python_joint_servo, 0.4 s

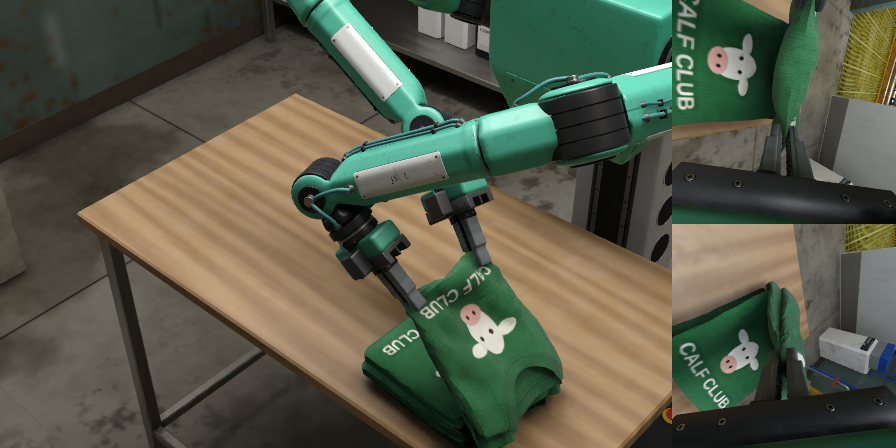R joints 115 17 -122 119 -120 19 132, 479 105 197, 19 67 -71, 1 72 69, 7. L joints 106 2 -123 72 105 -109 -117, 618 100 198, -16 68 -71, 2 73 69, 6. Torso joints 625. Base. Camera 1412 843 1177, -52 -59 -61, -72 69 -5
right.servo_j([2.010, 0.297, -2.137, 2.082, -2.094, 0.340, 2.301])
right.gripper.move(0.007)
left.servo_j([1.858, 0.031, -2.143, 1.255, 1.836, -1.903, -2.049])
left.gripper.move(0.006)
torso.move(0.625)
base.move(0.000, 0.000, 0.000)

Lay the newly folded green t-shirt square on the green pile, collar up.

right.servo_j([1.830, 0.480, -2.113, 2.138, -2.294, 0.349, 2.275])
right.gripper.move(0.005)
left.servo_j([1.768, -0.116, -2.180, 1.107, 1.821, -1.931, -2.033])
left.gripper.move(0.007)
